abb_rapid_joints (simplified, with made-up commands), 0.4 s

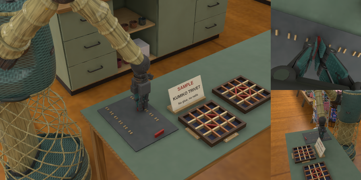R joints 138 19 13 115 -46 -32 1, 668 -229 29, 1 0 -100, 62 -79 0, 7. Torso joints 621. Base. Camera 747 -1398 982, -7 80 -59, 100 7 -3
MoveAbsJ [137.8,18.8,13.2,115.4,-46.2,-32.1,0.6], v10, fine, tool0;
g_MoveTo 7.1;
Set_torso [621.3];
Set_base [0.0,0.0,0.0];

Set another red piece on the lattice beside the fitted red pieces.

MoveAbsJ [141.5,22.3,15.8,114.2,-45.3,-38.9,-3.6], v150, fine, tool0;
g_MoveTo 0.0;
